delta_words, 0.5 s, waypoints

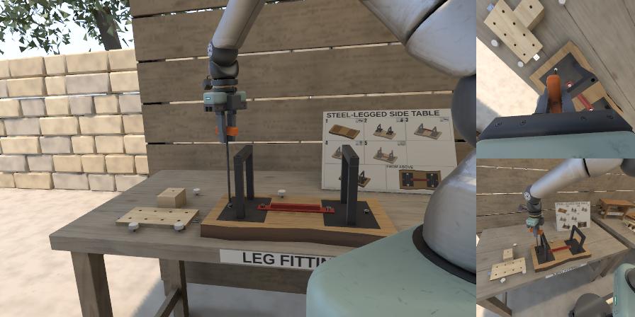R -35 121 797, 0 100 0, 75 0 67, 19. Camera 355, -1 22 98, 100 4 0

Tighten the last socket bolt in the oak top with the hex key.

R right 2 up 1 away 3 ccw 62 close 19
